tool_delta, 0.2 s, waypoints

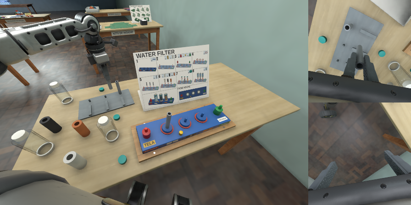R 491 236 89, 0 100 1, 17 -1 99, 110. L -231 286 455, 0 100 0, 58 1 -82, 17. Base. Head 15 46. Camera 464, 0 72 70, 100 0 0

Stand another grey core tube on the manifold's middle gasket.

R500500500 L529550489499500500492 E500500
